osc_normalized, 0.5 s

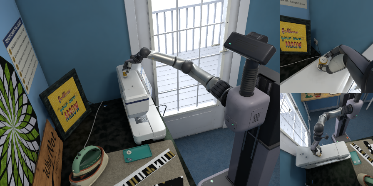R 488 -640 366, 58 14 -81, 23 -97 0, 12, tips 13 22 104, 13 55 105, 5 38 54, -8 35 48. Base. Camera 837 703 1127, -26 -78 -57, -92 37 -10

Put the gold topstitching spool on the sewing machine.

[0.000, -0.002, -0.037, 0.000, 0.000, 0.000, 0.64, -0.005, -0.062, 0.009, -0.007, 0.063, 0.012, 0.000, 0.000, 0.000, 0.000, 0.000, 0.000, 0.000, 0.000, 0.000]
